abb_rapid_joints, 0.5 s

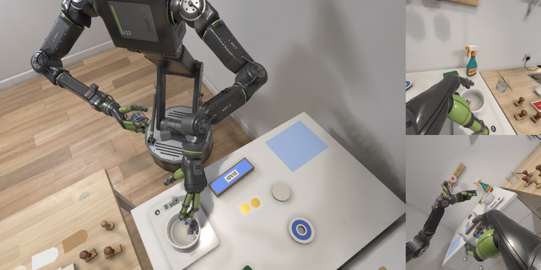R joints 49 37 -89 107 -124 -13 -94, 368 91 141, -34 94 1, 94 34 -1, 39, tips 17 25 123, 21 96 127, 4 61 125, -12 75 121, -28 96 107. L joints 50 52 -46 93 33 -55 96, 649 315 169, 50 -45 -74, -70 -71 -4, 96, tips 15 10 124, 23 -104 125, 6 -104 126, -10 -40 66, -22 -39 59. Torso joints 438. Camera 791 466 799, -50 -17 -85, -25 97 -5
T_ROB_R: MoveAbsJ [49.1,37.4,-89.3,107.0,-123.8,-12.8,-94.4], vmax, fine, tool0;
T_ROB_R: g_MoveTo 38.6;
T_ROB_R: Set_thumb [16.8,24.8,123.4];
T_ROB_R: Set_index [20.8,96.1,127.1];
T_ROB_R: Set_middle [4.5,60.6,124.9];
T_ROB_R: Set_ring [-12.2,75.4,121.4];
T_ROB_R: Set_little [-27.7,96.0,106.5];
T_ROB_L: MoveAbsJ [49.6,52.1,-45.6,92.7,32.7,-55.0,96.2], vmax, fine, tool0;
T_ROB_L: g_MoveTo 96.0;
T_ROB_L: Set_thumb [15.3,9.9,123.8];
T_ROB_L: Set_index [23.5,-103.7,125.0];
T_ROB_L: Set_middle [6.2,-103.8,125.5];
T_ROB_L: Set_ring [-9.8,-40.4,66.0];
T_ROB_L: Set_little [-21.5,-38.8,59.2];
Set_torso [437.6];

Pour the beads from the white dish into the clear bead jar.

T_ROB_R: MoveAbsJ [49.0,37.4,-89.1,107.2,-123.8,-12.7,-94.6], vmax, fine, tool0;
T_ROB_R: g_MoveTo 23.6;
T_ROB_R: Set_thumb [13.8,42.6,119.5];
T_ROB_R: Set_index [21.8,92.1,128.1];
T_ROB_R: Set_middle [4.6,58.0,124.1];
T_ROB_R: Set_ring [-12.2,76.2,121.4];
T_ROB_R: Set_little [-26.8,95.9,106.1];
T_ROB_L: MoveAbsJ [50.2,44.6,-43.8,81.3,21.9,-57.2,106.7], vmax, fine, tool0;
T_ROB_L: Set_thumb [15.4,9.8,124.0];
T_ROB_L: Set_index [23.4,-103.7,125.0];
T_ROB_L: Set_middle [6.2,-104.3,124.8];
T_ROB_L: Set_little [-21.3,-38.8,59.3];
